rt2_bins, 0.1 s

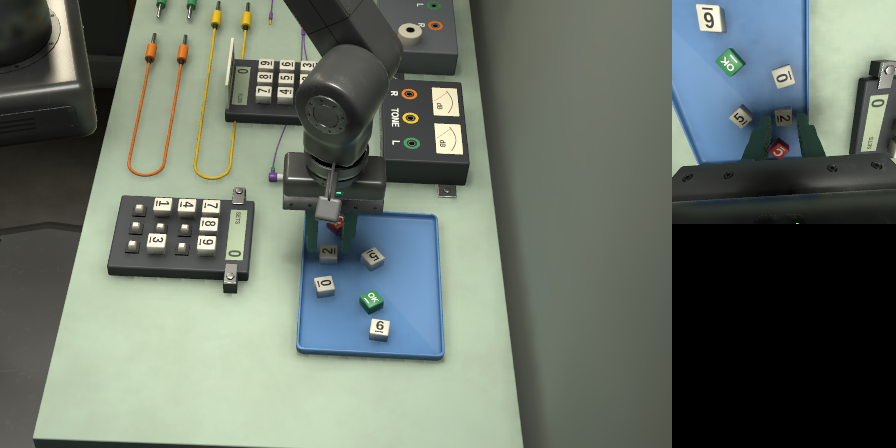R 411 -388 38, 0 0 -100, -96 27 1, 29. Camera 167 -1155 954, 21 64 -74, 97 -26 5

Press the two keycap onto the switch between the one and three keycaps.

0 128 128 126 128 128 128 188
